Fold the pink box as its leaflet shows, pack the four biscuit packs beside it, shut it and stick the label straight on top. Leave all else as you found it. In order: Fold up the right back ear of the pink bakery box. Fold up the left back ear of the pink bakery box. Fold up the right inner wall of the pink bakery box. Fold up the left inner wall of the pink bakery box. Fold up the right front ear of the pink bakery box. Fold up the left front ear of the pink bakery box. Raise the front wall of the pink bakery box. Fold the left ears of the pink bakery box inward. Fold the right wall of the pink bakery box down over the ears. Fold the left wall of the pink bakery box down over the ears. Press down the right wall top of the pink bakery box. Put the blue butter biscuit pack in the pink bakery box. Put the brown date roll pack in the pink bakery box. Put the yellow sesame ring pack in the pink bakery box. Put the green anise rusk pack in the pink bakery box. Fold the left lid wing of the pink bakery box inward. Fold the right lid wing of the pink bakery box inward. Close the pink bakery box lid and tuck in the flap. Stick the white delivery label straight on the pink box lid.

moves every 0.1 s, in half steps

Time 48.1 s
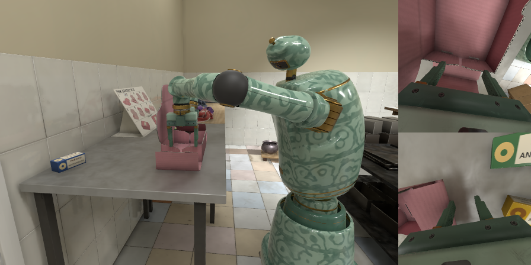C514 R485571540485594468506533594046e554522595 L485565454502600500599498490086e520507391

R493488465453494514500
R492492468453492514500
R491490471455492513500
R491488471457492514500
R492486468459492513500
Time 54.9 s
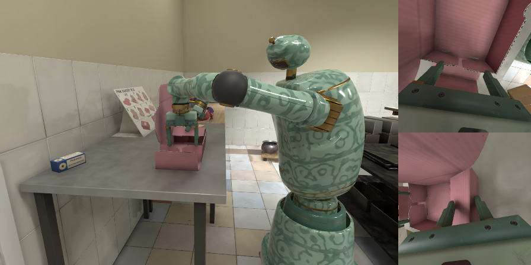C514 R485565514454581463490536593046e552525593 L485564454502600501600498490093e520507392

hold
hold
R500500500 L500500500500500500500
hold
hold
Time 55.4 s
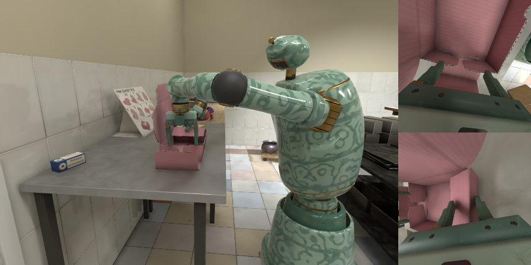C514 R485565514454581463490536593046e552525593 L484564454502600501600498490093e520507391

hold
hold
R499498498496500502500
R499498498494500501500
hold
hold
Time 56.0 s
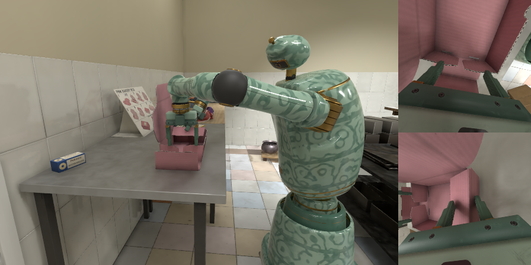C514 R484565514453579461490539592046e553526594 L485564454502600501600498490093e521507391

R502498499
hold
L500506500500500500497
L496512502499502503500
L495518503497504504500
L496518505
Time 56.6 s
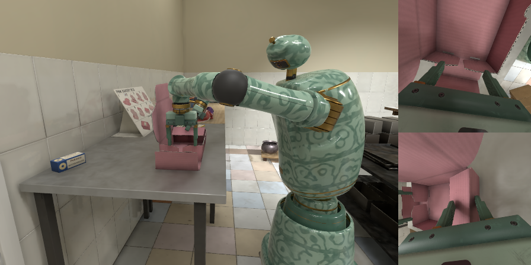C514 R485565514453579461490539592046e553526594 L484564455501600500599499489090e520507392

R497502499502500499500 L496518502
R496504497512506498500 L497518499
R495506496526514497500 L498518496500500500500
R495508496529514498500 L498518496
R496508497524512498500
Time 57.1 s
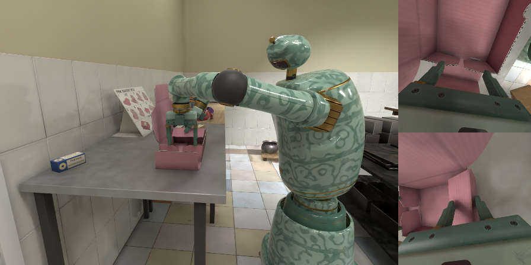C514 R484566513452585478498524597046e548521589 L484564455500600501599500489090e520507392

R496510500521512498500
R496512500520512499500
R497508499512506498500
hold
hold
hold
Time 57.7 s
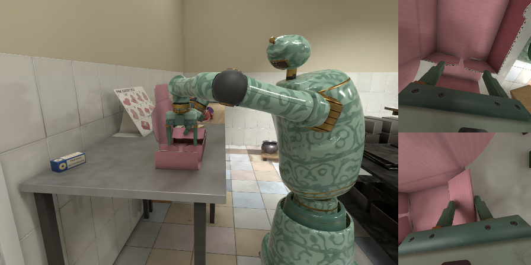C514 R484568513452587491504513599046e543517583 L484564455500600501599500489090e520507392

R499502498
R498504496
R496506497
hold
hold
hold
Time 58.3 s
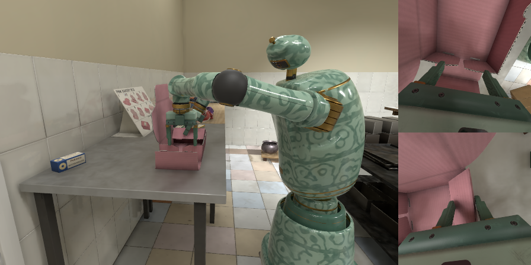C514 R484568513452587491504513599046e543517583 L484564455500600501599500489090e520507392

R497506499504502500500
R498512501507504501500
R498514501509504500500
R499514503509504500500
R497516504509504500500
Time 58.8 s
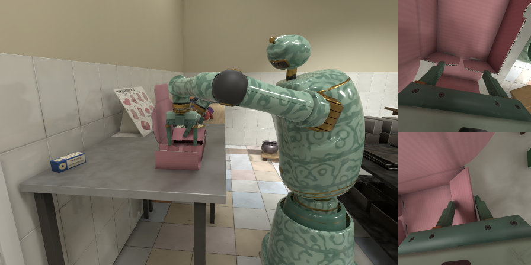C514 R483571513452588497507507600046e541517580 L484564455500600501599500489090e520507392

R497514504507504501500
R499508503504504500500
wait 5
R498500501
hold
hold
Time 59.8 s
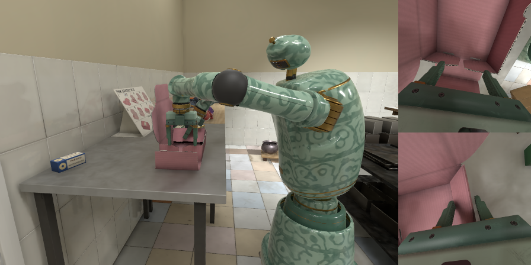C514 R483572514452588501509504599046e540516579 L484564455500600501599500489090e520507392

R499506503504502500500 L499518498497500499497
R498514505507504501500
R499518514510504501500
R499520523513506502500 L499516498500500500500
R499512519
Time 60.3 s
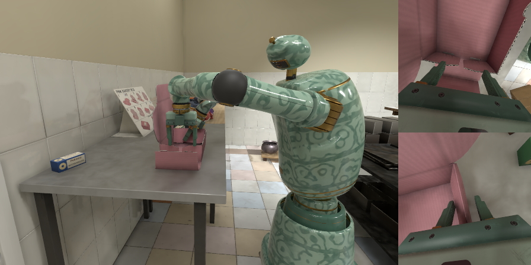C514 R483575517451587509513497599047e540516577 L484564455500600500599500489086e520507392

hold
R498506505
hold
hold
R494510510511504499500
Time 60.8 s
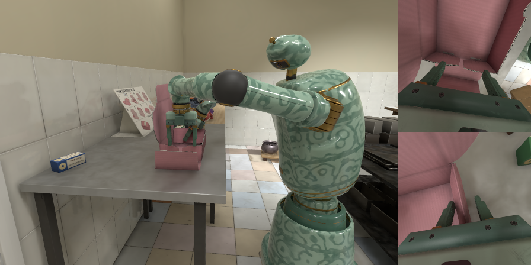C514 R483575517451587510513496599047e540516577 L484564455500600501599500489086e520507392

R492514518520508499500
R492518523524512498500
R495520528525514500500
R496520527521512500500
R496520522517510502500
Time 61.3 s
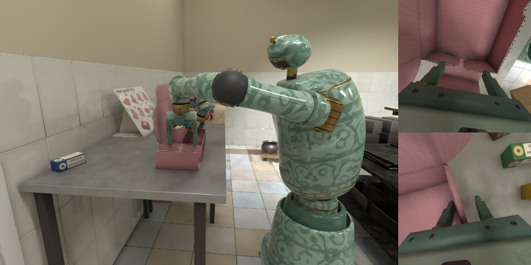C514 R484576520455585528521479596047e536512570 L484564455500600501599500489086e520507392

R494520519513506502500
R494518514506504503500
L498516501
hold
hold
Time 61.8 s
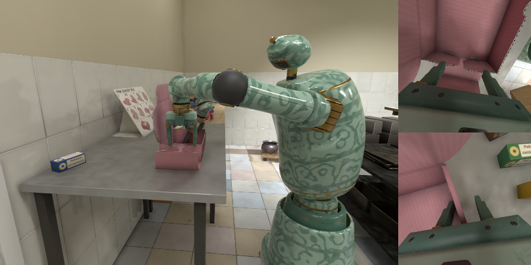C514 R484576521457584532523476594047e536511568 L484564455500600501599500489086e520507392

R493524513505502504500
R493528513
R493536513
R493540513
R494536514
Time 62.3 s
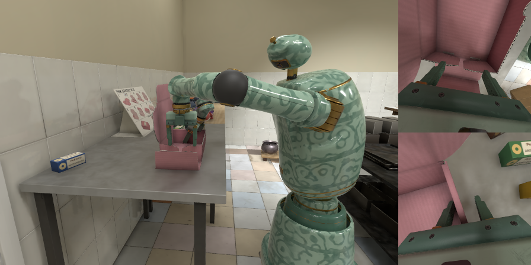C514 R484578521457585532523476594047e535512568 L484564455500600501599500489086e520507392

R494534514507502505500
hold
hold
R492512502491496509500
R492494493479490511500
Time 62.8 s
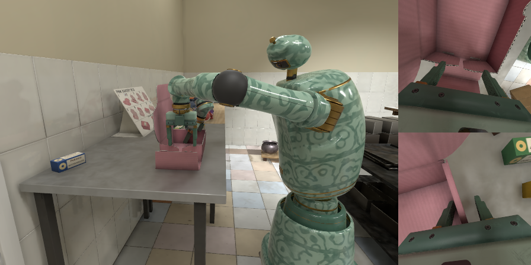C514 R484578520458587526521481596046e536513569 L484564455501600501599500489086e520507392

R491490496484490513500
R495494498
hold
hold
R510472490485494497500 L501486493499496507461
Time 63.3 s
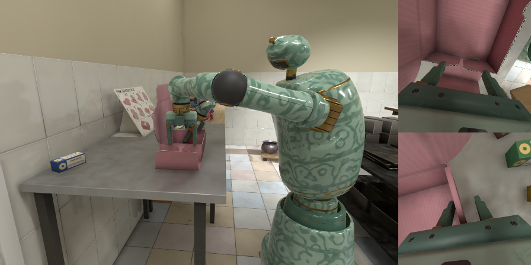C514 R484576520453586520518488598046e538514574 L484564455500600500599500489081e520507392

R524442480471494493500 L503462485499490514500
R532418483475508491500 L506458477499480514500
R533416485484524488500 L506474465499470510500
R523440479484540483500 L501492452499460507500
R514468472481550481500 L500498445499452507500
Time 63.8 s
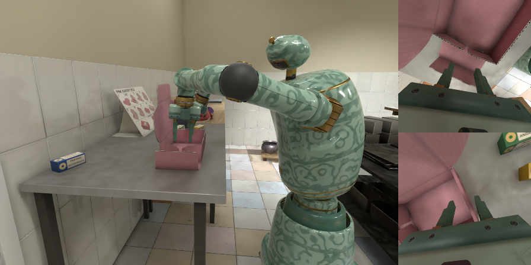C514 R490558515465593509536505593046e541508577 L484557446490599498598510515047e525503384

R508484468478556480500e482494467 L502496444498450508500
R505492468476558481500 L502496444498450505500
R505496468474558482500 L499498448500448504500
R503502467474558482500 L496502454502448504500
R500504466474560482500 L494502460505448504500
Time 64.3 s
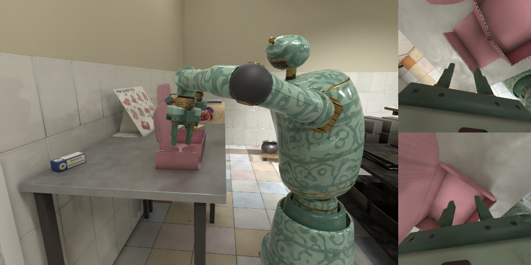C514 R491557507483599501576512563046e536510569 L484557433487599493582514555047e529504375

R500508466477560483500 L492502464506450503500
R496518468481562485500 L489504467510450501500
R490530469484562488500 L488504470510450501500
R483546473490562490500 L487506471511450503500
R480562476495558491500 L486506474513450502500
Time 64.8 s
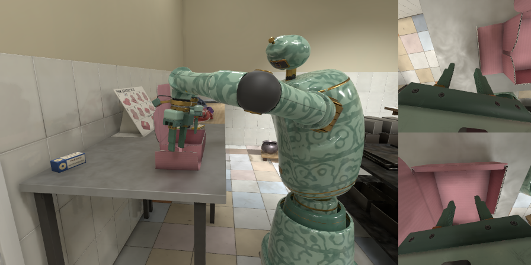C514 R488565498495599491600506504046e532519563 L481558423487599497543508590047e532508369

R487578484499540494500 L484510475512450501500
R494586494501520497500 L483518477509452500500
R499566498500506500500 L480540484505464497500
R500540500 L480562493501476493500
R500526500 L486572508496488493500
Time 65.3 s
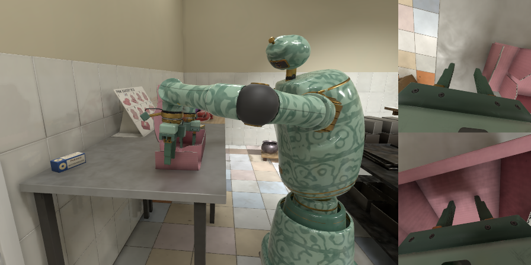C514 R487581496496600492599503490046e531530560 L475568419492600498511502599047e532514368

R503526501 L494570519495496496500
R503528501500500500500 L500546516
hold
L498502501
hold
hold
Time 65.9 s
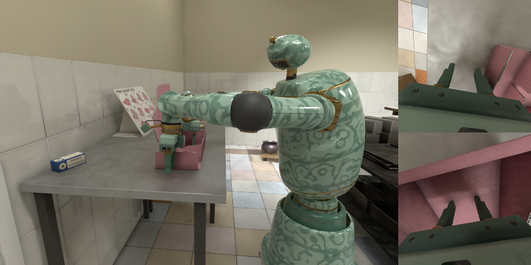C514 R487581496497600492599502490045e531531560 L475576422493600497510504599047e529519371

hold
L498498501
L496498502
L496500502
hold
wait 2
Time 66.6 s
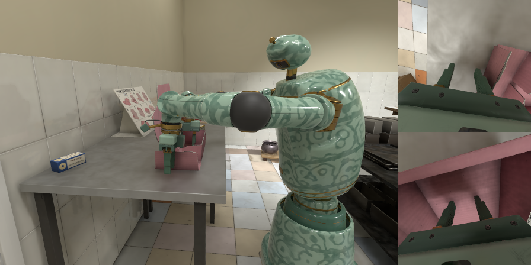C514 R487581496497600492599502490045e531531560 L475576422493600497510504599047e528519371

L500512504
L503524510
L504526512
L502520512
L499516512
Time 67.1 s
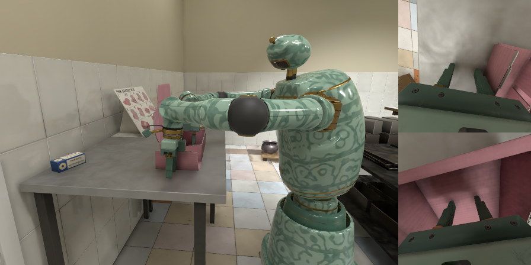C514 R487581496497600492599502490045e531531560 L476581425493600497510504599047e528521372

L499512512
L499506514
L501506518
L501504518
L499500512502500499500
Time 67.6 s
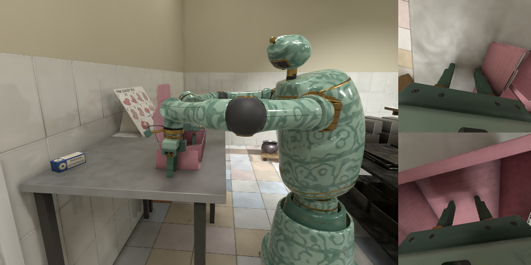C514 R487581496497600492599502490045e531531560 L476582427493600497510504599046e526521374

L499492510508500498500
L498480508517500498500
L498466513527502499500
L498460522535502502500
L498462530540502503500
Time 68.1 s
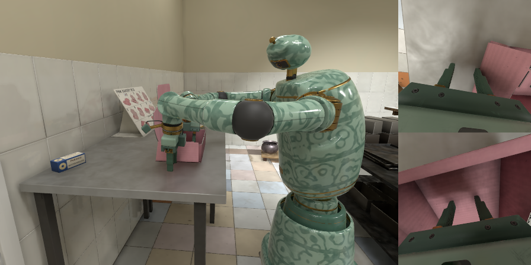C514 R487581496497600492599503490045e531531560 L476575430494598518511483598046e529523369

L498468535544504506500
L499480537547506507500
L499486537548506506500
L498488535549508503500
L499486532548508504500
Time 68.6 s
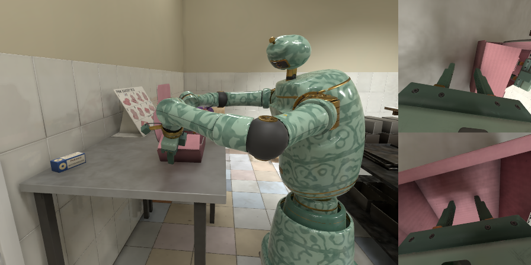C514 R487581496497600492599502490045e531531560 L476570439492582557518445581046e535531362

L498484530546508505500
L496482531544508506500
L499480532541508505500
L501478531531506506500
L503480535507500512500
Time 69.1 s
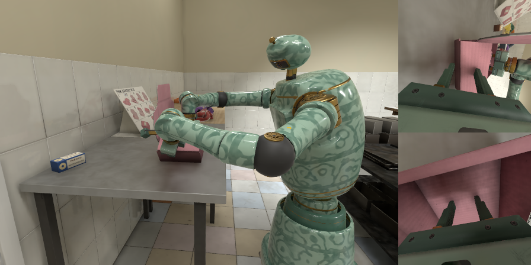C514 R487581496497600492599502490045e531531560 L476565446493559580526423559047e539540360

L506484540481494519500
L505492547459486525500
L505500552448480526500
L502512546444476526500
L498522535443472524500
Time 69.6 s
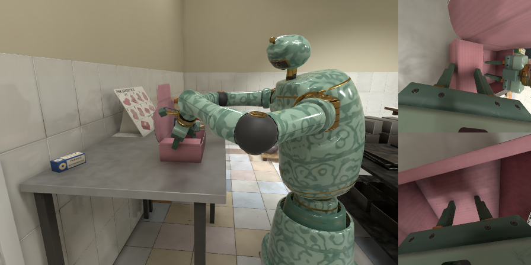C514 R487581496497600492599503489045e531531560 L478564459466580549529460587047e531530367

L494534522441470518500e444438582
L493542508442470511500
L493544495454476507500
L493544488467482506500
L490538478478488505500
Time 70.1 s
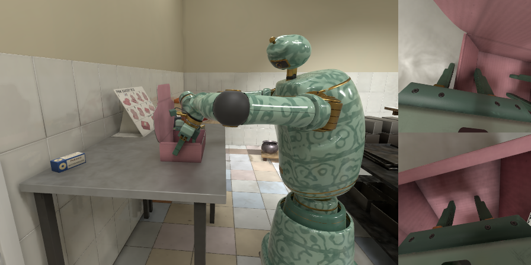C514 R487581496497600492599502489045e531531560 L477574460452588506511499599047e521519385

L493526474485492506500
L495514482491494505500
L497508490
hold
hold
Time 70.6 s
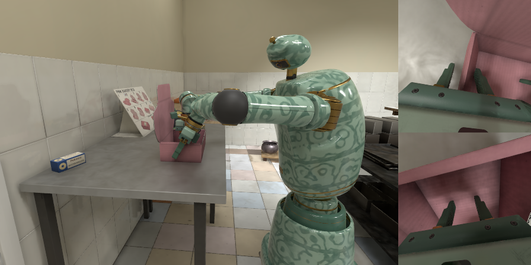C514 R487581496496600491599503489045e531531560 L476576457450586500507504600047e520518387

hold
hold
L495512491491494500500
L497516486482488501500
L496518480476486502500
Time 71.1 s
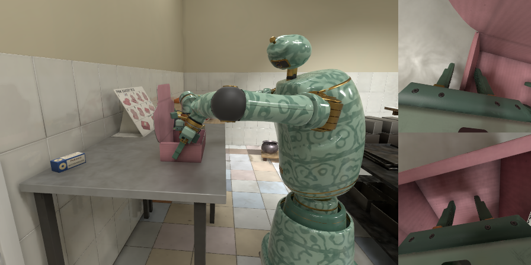C514 R487581496496600492599503489045e531531560 L476576456450586492503511599047e519517389

L496520475474484503500
L497520477477486503500
L496520480482490505500
L494518485489494506500
L494518489
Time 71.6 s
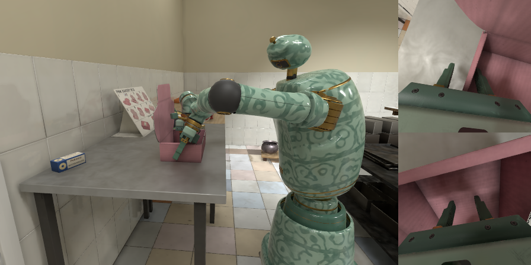C514 R487581496496600491599503489045e531531560 L477577453452584477496524597047e518513396

hold
hold
hold
hold
hold
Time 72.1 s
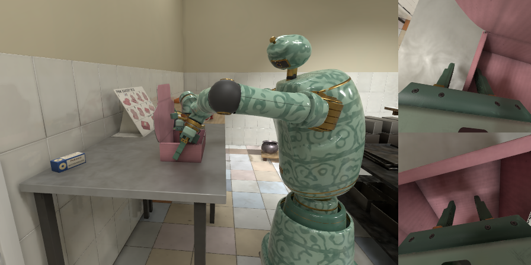C514 R487581496496600491599503489045e531531560 L477577453452584477496524597047e518513396

L495520487491494505500
L496524484488492507500
L496532484488492507500
L496536484
L496536484
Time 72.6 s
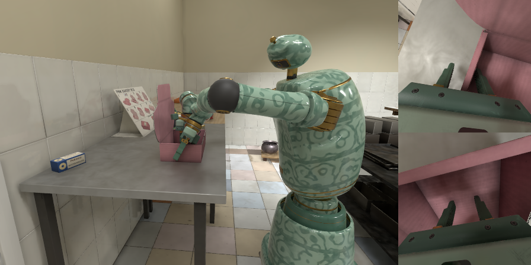C514 R487581496496600491599503489045e531531560 L477577453452583473494528596048e517513399

hold
L493532483494496506500
hold
hold
hold
L493522492501500506500
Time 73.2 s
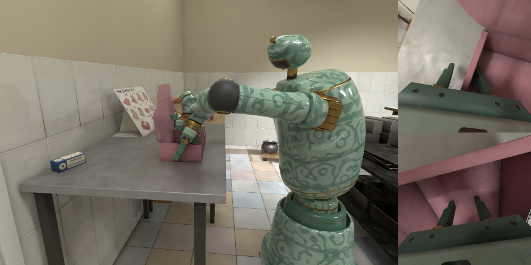C514 R487581496496600491599503489045e531531560 L477578452453584473494527596048e517513398

L493512499512506505500
L492502507517512507500
R501520502 L492490511522514506500
R501484502 L503474514528518501500
R499442503 L513456516531520495500
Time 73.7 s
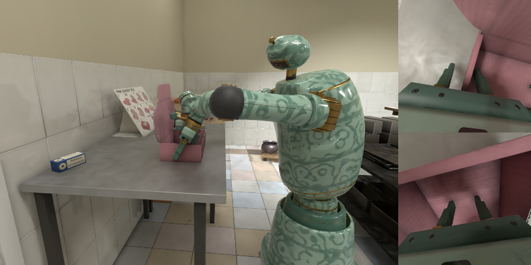C514 R487580496497600492599502490046e531530560 L477576455452587493503510599047e519516389

R499406507500498504500 L520438512520512491500
R503402519503498501500 L521430505509504491500
R505422547506498499500 L518432495502500492500
R507448571511500499500 L515438481502496492500
R509490579511500499500 L517452459503490494500
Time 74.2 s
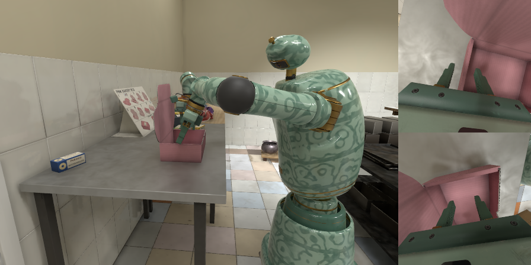C514 R488559506496600496600504491046e534515565 L482558455459591504508499600047e523510382

R508526570508500498500 L519466442504484495500
R504542541 L516478432504480495500
R501538515 L514482429504480495500
R501528502 L515484426504480495500
R501528502502500499500 L512488434504482495500
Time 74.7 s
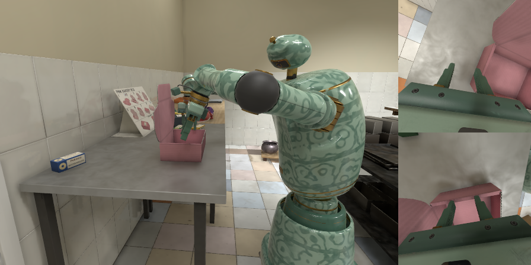C514 R489563515496600499600503491045e536517571 L486551437461592502491494599047e533508369

L506494460501488497500
L502498487
R501528502501500502500
L498502501500500500500
hold
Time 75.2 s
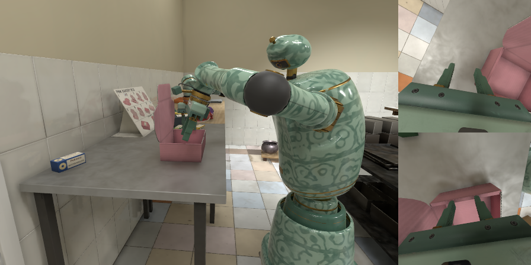C514 R489563515497600500600503491045e536517571 L487550432462593500486494599047e535508365

hold
hold
hold
hold
L497500504
hold
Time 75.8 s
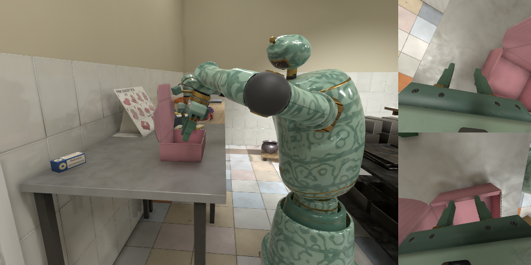C514 R489563515497600500600503491045e536516571 L487550432462593501486494599047e535508365

hold
hold
R499502503 L507502451499486498500
R500478504 L519502401499472498500
R506458511501500506500 L525500378499468498500
R512450523 L528500378499468498500
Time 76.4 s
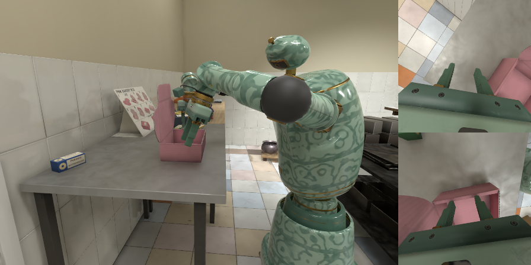C514 R489559516496600501600504491046e537514572 L490550415463593495471494595047e545511355

R515460540503500505500 L526502379499468498500
R513472550504500503500 L524502380498466496500
R512482557507500501500 L526502379498466496500
R509492563510500497500 L526502379496466497500
R510496565512498496500 L525502378496466497500
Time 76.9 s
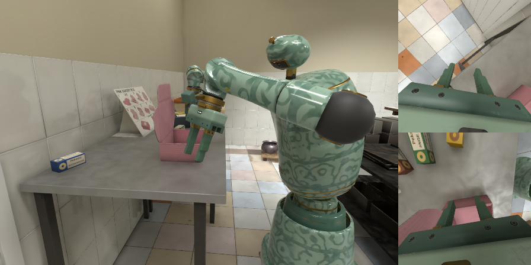C514 R492552528494600505599506491046e543509580 L496551386468594485446495584047e564518343

R508496566512500496500 L525502378498466496500
R511496567512500496500 L526502379499468498500
R511496567512500496500 L526502379497468499500
R510498565512500496500 L526502379496466497500
R508498566512498496500 L526502379498466496500
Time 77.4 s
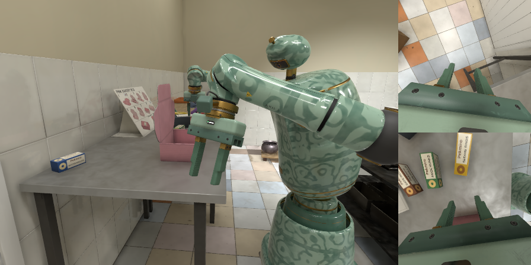C514 R494551548498599515600504493046e550505587 L503551351476594475421497562047e579525339

R510496565512498496500 L525502378498466496500e527518495
R510496565512500496500 L526500379496466497500e520516496
R508496566512500498500 L526500379496468497500e514510497
R511494567512500498500 L526500379496468497500e508502498
R513496566512498496500 L528500378497466499500e500498500
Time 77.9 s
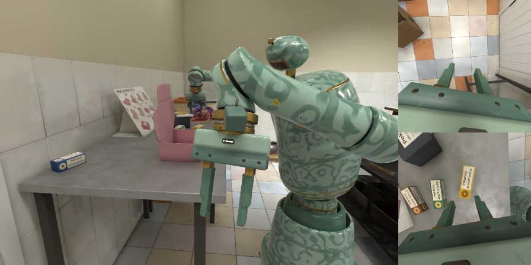C514 R497550565500597526600502494046e557503592 L510552319488594469407499536047e584528338

R510496561512498496500 L525500386497468499500e493494499
R505498538 L516500428497480499500e493494499
Le497498499
L500498496
R500500500
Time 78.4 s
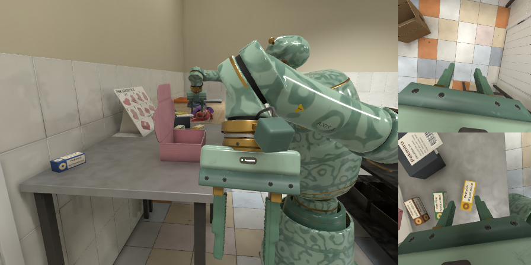C514 R498550574502595530600500495046e559502594 L513552303493594467402500521047e583527338

hold
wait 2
R503500501 L502498499
L504498498
R503498501
hold
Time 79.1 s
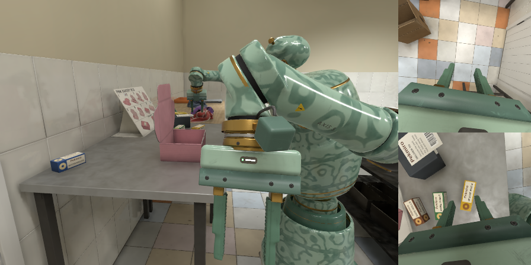C514 R498550574502595531600500495046e560502595 L513552303493594467402500521047e583527338

hold
hold
B500501498
B501503491
B503506480
B504509470
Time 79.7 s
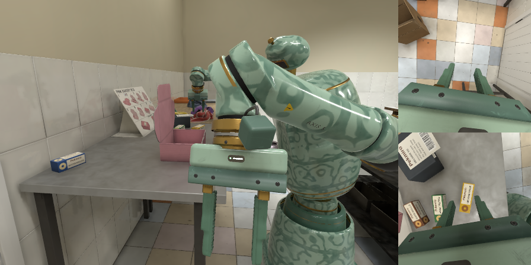C514 R501549576502595531600500492046e563502595 L508552305492594467403500524047e578527338

B505512461
B506515451
B508518443
R500500500 B509520436
B510521430
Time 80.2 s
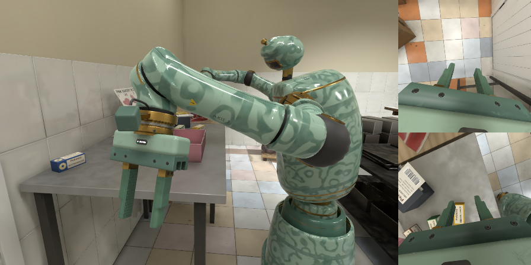C514 R517549592508595530596500473046e582502598 L474552324486594469409500542047e549527343

B511523424
B511524421
B511525419
B512525418
B512525419
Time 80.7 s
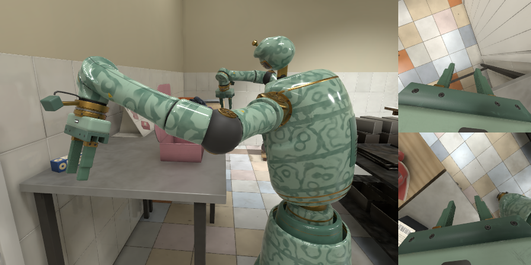C514 R549549608516595526584500446046e613502596 L429552364478594475425500566047e507527361

B512524421
B511523424
B510521429
B509520435
B508518443
